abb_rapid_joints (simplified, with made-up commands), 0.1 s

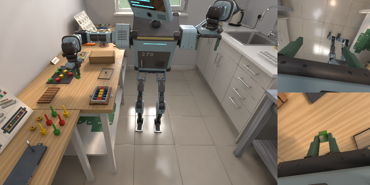R joints -34 91 67 102 -88 102 -60, 385 -548 95, -10 -1 -99, -95 29 9, 24. L joints 30 129 27 122 -43 90 -140, 332 320 299, 0 0 -100, 0 -100 0, 110. Torso joints 394. Base. Camera 1331 -51 675, -80 -5 -60, -6 100 1
T_ROB_R: MoveAbsJ [-33.8,91.1,67.4,101.8,-87.7,101.5,-60.4], v10, fine, tool0;
T_ROB_R: g_MoveTo 24.5;
T_ROB_L: MoveAbsJ [30.1,128.9,26.5,121.5,-42.7,89.9,-139.7], v10, fine, tool0;
T_ROB_L: g_MoveTo 110.0;
Set_torso [394.3];
Set_base [0.0,0.0,0.0];

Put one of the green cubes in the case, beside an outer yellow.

T_ROB_R: MoveAbsJ [-36.6,98.9,68.2,102.1,-83.3,99.9,-58.9], v400, fine, tool0;
T_ROB_R: g_MoveTo 22.5;
T_ROB_L: MoveAbsJ [30.5,128.9,26.7,121.2,-42.4,90.4,-139.8], v20, fine, tool0;
Set_torso [391.5];
Set_base [0.2,-0.1,0.0];
